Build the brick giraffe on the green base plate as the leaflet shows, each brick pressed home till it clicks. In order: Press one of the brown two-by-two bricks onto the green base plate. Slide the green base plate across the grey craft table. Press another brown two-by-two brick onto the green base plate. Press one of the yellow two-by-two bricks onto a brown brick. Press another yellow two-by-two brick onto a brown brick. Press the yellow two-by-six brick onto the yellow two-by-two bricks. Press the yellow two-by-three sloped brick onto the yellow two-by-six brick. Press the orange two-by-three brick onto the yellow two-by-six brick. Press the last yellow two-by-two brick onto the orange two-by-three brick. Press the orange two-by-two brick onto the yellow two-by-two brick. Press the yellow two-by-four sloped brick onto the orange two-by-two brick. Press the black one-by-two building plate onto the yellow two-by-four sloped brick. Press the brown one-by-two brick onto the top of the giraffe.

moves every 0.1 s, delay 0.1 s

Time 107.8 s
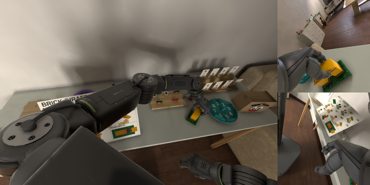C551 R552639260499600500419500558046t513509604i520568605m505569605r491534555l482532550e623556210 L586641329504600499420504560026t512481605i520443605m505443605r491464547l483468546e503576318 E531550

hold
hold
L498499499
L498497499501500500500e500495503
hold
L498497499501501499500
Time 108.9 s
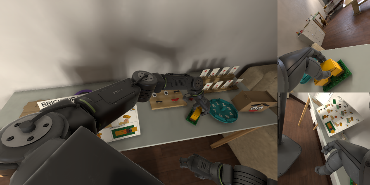C551 R552639260499600500419500558046t513509604i520568605m505569605r491534555l482532550e623556210 L586640329505600501420504561026t512481605i520443605m505443605r491464547l483468546e502574319 E531550

L498502499
hold
hold
L498499499
L498497499
hold
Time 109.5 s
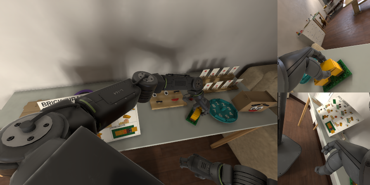C551 R552639260499600500419500558046t513509604i520568605m505569605r491534555l482532550e623556210 L587641329505600501420504561026t512481605i520443605m505443605r491464547l483468546e502574319 E531550

L499497499501500499500
hold
hold
L498500499
L498501499
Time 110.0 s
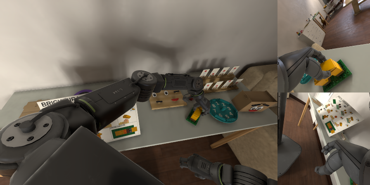C551 R552639260499600500419500558046t513509604i520568605m505569605r491534555l482532550e623556210 L587640329506600502420504561026t512482605i520443605m505443605r491464547l483468546e502574319 E531550

L498502499
L498502499
hold
hold
L498499499
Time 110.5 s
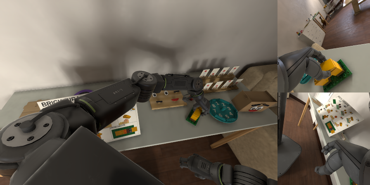C551 R552639260499600500419500558046t513509604i520568605m505569605r491534555l482532550e623556210 L587641329506600502420504561026t512481605i519443605m505443605r491464547l483468546e502574319 E531550

L498497499
L498497499500501499500
L499497499
hold
L499499499501500499500
